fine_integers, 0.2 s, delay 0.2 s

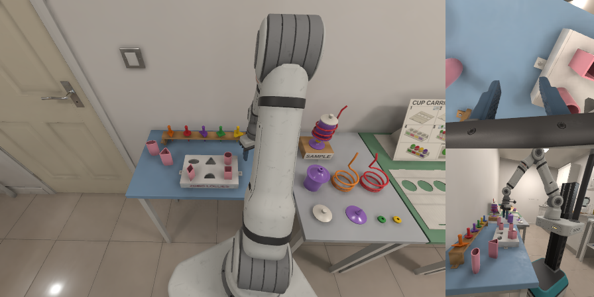R 443 -227 122, 0 0 -100, -1 100 0, 51. Base. Head -25 48. Camera -4 117 768, 61 -28 -74, -42 -91 0
44321,-22728,12182,-148,31389,17,5133,0,0,0,-4305,8294

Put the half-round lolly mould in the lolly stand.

44258,-32837,12110,-6385,30760,4,5133,-22,-2,2,-4283,8294
